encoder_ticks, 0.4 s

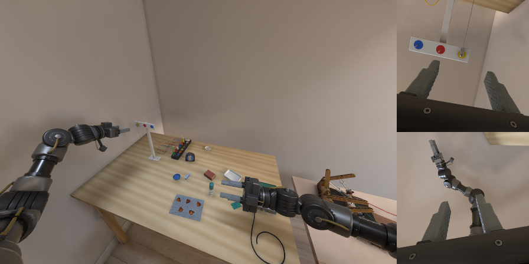R joints 60 45 -88 113 -1 18 -4, 464 -21 275, 7 100 -3, -42 0 -91, 40. L joints 40 52 -1 75 -53 -17 55, 707 572 338, 92 -13 -36, 14 99 0, 70. Torso joints 788. Base. Camera 138 17 726, 84 16 -53, 18 -98 0
2730,2556,1043,3330,2037,2251,1999,40,2500,2641,2042,2904,1449,1854,2672,70,788,0,0,2048

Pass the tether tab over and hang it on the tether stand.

2730,2556,1043,3331,2037,2250,1999,40,2474,2653,2060,2930,1442,1860,2688,70,788,0,0,2048
